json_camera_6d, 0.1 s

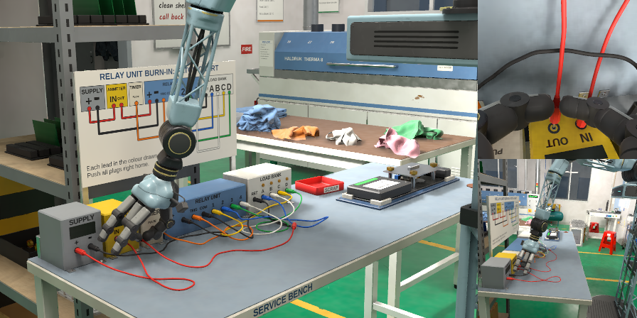R -244 201 1582, -35 91 24, -66 -6 -75, 4, tips 0 -15 158, 30 95 177, 0 12 161, -30 94 177. Base. Camera 571, -1 -98 -21
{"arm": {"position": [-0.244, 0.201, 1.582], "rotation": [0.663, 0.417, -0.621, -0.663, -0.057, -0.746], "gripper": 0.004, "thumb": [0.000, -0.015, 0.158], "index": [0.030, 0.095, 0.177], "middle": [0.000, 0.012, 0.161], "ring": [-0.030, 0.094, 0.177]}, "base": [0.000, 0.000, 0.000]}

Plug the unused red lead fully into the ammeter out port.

{"arm": {"position": [-0.248, 0.202, 1.585], "rotation": [0.664, 0.417, -0.621, -0.662, -0.058, -0.747], "gripper": 0.000, "thumb": [0.000, -0.009, 0.155], "index": [0.030, 0.094, 0.176], "middle": [0.000, 0.001, 0.155], "ring": [-0.030, 0.095, 0.176]}, "base": [0.000, 0.000, 0.000]}
